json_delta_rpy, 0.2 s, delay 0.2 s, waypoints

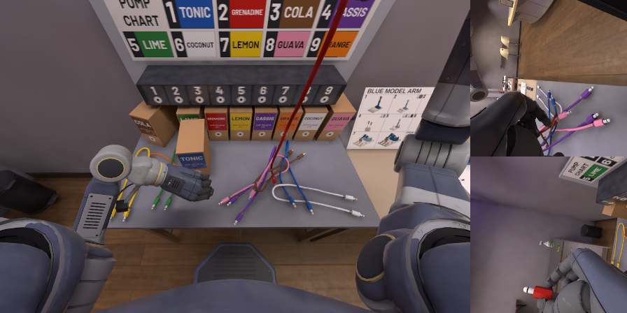R 340 -107 1471, -62 71 32, 61 70 -37, 3, tips 15 35 124, 15 60 126, 6 45 63, -10 43 56, -22 42 51. L 315 98 982, 49 -34 -80, 57 82 0, 26, tips 15 -19 124, 15 -75 125, 6 -44 75, -10 -40 66, -22 -39 59. Base. Head 0 55. Camera 105 -1 1441, 57 0 -82, 0 -100 0

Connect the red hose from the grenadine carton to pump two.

{"right": {"position": {"x": -0.2, "y": 0.4, "z": -30.8}, "rotation": {"roll": -0.3, "pitch": -0.2, "yaw": 0.1}, "grip": 0.00, "thumb": {"thumb_x": 6.0, "thumb_y": 33.1, "thumb_z": -15.1}, "index": {"index_x": 7.0, "index_y": -33.7, "index_z": -17.0}, "middle": {"middle_x": -0.1, "middle_y": -0.3, "middle_z": 0.6}, "ring": {"ring_x": -0.5, "ring_y": -0.4, "ring_z": -0.1}, "little": {"little_x": 0.6, "little_y": -0.8, "little_z": 0.3}}, "left": {"position": {"x": -0.4, "y": 0.8, "z": 0.2}, "rotation": {"roll": 0.1, "pitch": 0.4, "yaw": 0.0}, "thumb": {"thumb_x": 0.0, "thumb_y": 0.2, "thumb_z": 0.0}, "index": {"index_x": 0.2, "index_y": 0.0, "index_z": 0.0}, "middle": {"middle_x": -0.1, "middle_y": -0.1, "middle_z": -0.6}, "ring": {"ring_x": 0.1, "ring_y": -0.4, "ring_z": 0.6}, "little": {"little_x": 0.2, "little_y": 0.0, "little_z": -0.1}}, "base": {"forward": 0.0, "left": -0.4, "turn_left": 0.0}, "head": {"pan": 0.1, "tilt": -0.1}}
